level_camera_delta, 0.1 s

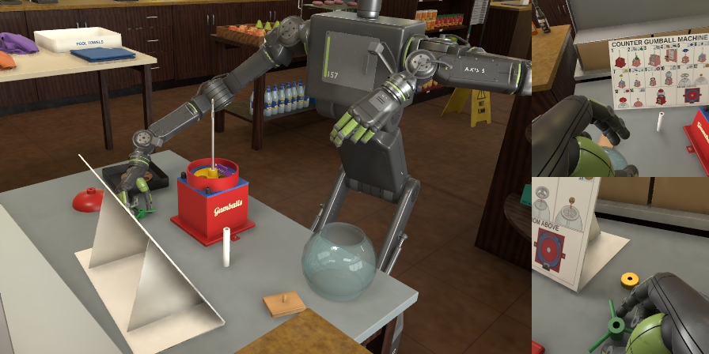R -327 706 1222, 42 82 -39, -67 -1 -74, 21, tips 15 22 125, 15 72 126, 6 44 74, -10 40 66, -22 39 59. L 192 379 1034, -40 86 31, 61 0 79, 31, tips 15 -24 124, 23 -69 125, 6 -70 125, -10 -40 66, -21 -39 59. Base. Camera 722, 2 43 90, 100 -5 0

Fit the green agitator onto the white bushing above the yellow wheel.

R500500500500500500483t500512500i500489500m500500500r500500500l500500500 L500500500t500500500i500500500r500500500l500500500 B500500500
